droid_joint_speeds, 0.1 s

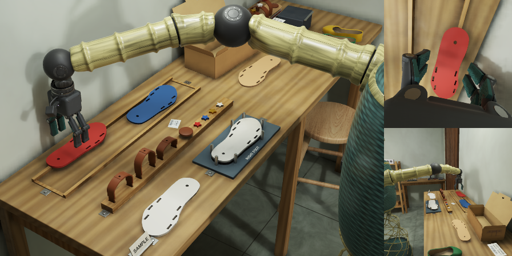R joints 100 0 64 46 -64 -79 -39, 965 96 78, 0 1 -100, 98 -18 -1, 84. Torso joints 558. Base. Camera 40 1175 1080, 36 -73 -58, -90 -44 0

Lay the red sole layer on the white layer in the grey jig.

[-0.05, -0.02, -0.04, -0.01, 0.00, 0.06, 0.01, 0.25, 0.000, 0.000, 0.000, 0.00]
